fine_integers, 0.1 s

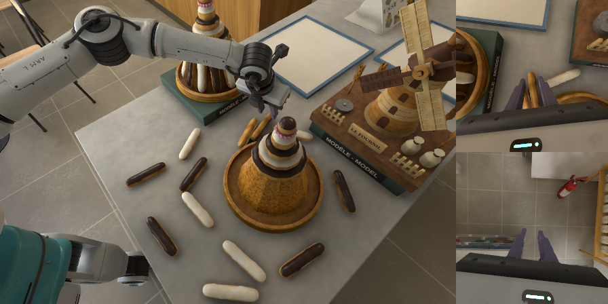R 503 -364 314, 13 -22 -97, -87 -50 0, 32. L 639 481 59, 23 29 -93, 80 -61 1, 35. Base. Camera 514 -5 608, -1 54 -84, 100 -5 -5
50311,-36447,31443,25914,-14984,3396,3180,63935,48087,5863,-26276,-13039,-5156,3523,0,0,0

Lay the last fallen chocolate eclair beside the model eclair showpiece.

50329,-36439,31435,25913,-14985,3397,3180,63936,48095,5569,-26260,-13000,-5128,3523,4,-2,-1
